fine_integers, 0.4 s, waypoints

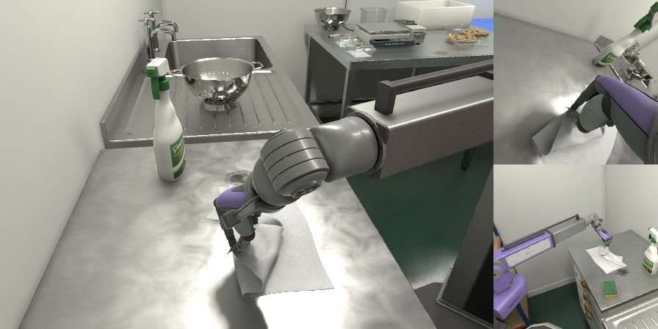R 680 -414 945, 0 3 -100, -24 -97 -3, 0, tips 15 42 120, 17 56 121, 7 33 70, -8 28 65, -16 31 57. Camera 1021 -112 1379, -66 -54 -52, -63 78 -1
67979,-41414,94457,-30923,3768,-3,0,1515,4168,11999,1664,5603,12096,660,3276,7003,-765,2829,6470,-1646,3061,5663

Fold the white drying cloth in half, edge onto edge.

67874,-40731,95264,-31056,3233,-30,0,1636,5165,11576,1889,4164,11567,658,3294,6941,-796,2823,6363,-1647,3059,5830
